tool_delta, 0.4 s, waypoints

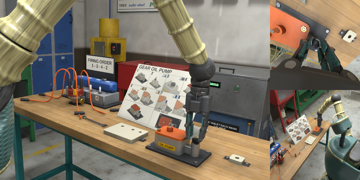R 228 354 855, 0 100 0, 87 0 -49, 31. Camera 447, 1 23 97, 100 -3 0

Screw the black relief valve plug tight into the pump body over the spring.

R500502500500500395500
